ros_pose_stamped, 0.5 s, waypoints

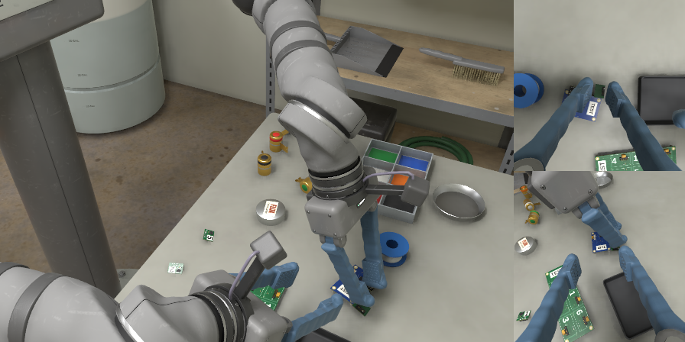R 695 -78 94, 12 84 -53, 99 -15 0, 54. L 739 7 48, 37 -1 -93, -3 -100 0, 19. Camera 878 -421 613, -46 61 -65, 80 59 -1
right_pose: {position: {x: 0.6953, y: -0.0777, z: 0.0940}, orientation: {x: -0.661, y: -0.572, z: -0.368, w: 0.317}}
right_gripper: {position: 0.0536}
left_pose: {position: {x: 0.7394, y: 0.0067, z: 0.0483}, orientation: {x: 0.982, y: -0.013, z: 0.186, w: 0.002}}
left_gripper: {position: 0.0190}

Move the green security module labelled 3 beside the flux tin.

right_pose: {position: {x: 0.6951, y: -0.0775, z: 0.0940}, orientation: {x: -0.661, y: -0.572, z: -0.368, w: 0.317}}
left_pose: {position: {x: 0.7451, y: 0.0024, z: 0.0418}, orientation: {x: 0.982, y: -0.007, z: 0.190, w: 0.001}}
